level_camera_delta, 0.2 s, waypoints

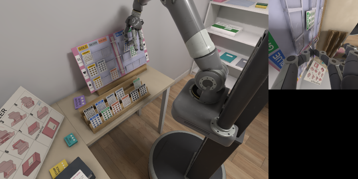R -58 498 1010, -33 93 -19, 70 10 -71, 0, tips 0 -11 176, 30 105 171, 0 9 178, -30 110 169. Base. Camera 1558, -2 68 73, 100 3 0

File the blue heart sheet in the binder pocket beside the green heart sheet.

R495512505502500501500t500505498i500501500m500493497r500504496 B500500500
